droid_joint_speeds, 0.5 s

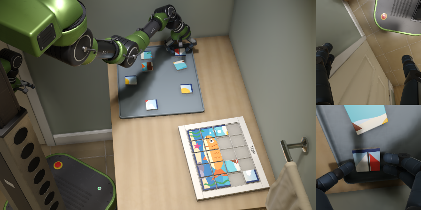R joints -1 38 46 -37 -65 -112, 719 -270 823, 0 0 -100, -55 84 0, 50, tips 0 -34 132, 12 33 133, -12 33 133. L joints 4 -44 124 0 -108 -1, 157 226 763, 21 1 -98, -98 -5 -21, 126, tips 0 75 145, 12 -74 147, -12 -74 147. Torso joints 649. Base. Camera -559 -908 2253, 53 31 -79, 51 -86 0

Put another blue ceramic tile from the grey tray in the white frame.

[0.00, 0.02, -0.07, -0.02, 0.04, 0.03, 0.60, 0.000, 0.000, 0.000, 0.000, 0.000, 0.000, 0.000, 0.000, 0.000, 0.00, 0.00, 0.00, 0.00, 0.00, 0.00, 0.00, 0.000, 0.000, 0.000, 0.000, 0.000, 0.000, 0.000, 0.000, 0.000, 0.000, 0.000, 0.000, 0.000]
